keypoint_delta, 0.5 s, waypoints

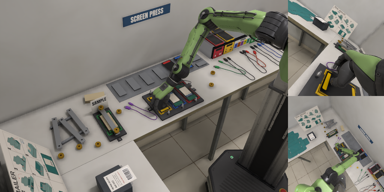R 77 1088 1027, -9 99 -5, -86 -11 -49, 31, tips 15 24 124, 24 70 125, 6 69 125, -10 40 66. Base. Camera 1128, 0 70 71, 100 1 0

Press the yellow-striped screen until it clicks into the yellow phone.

R484500538528494518529507516t500500500i500500500m500500499r500500501 B500500500
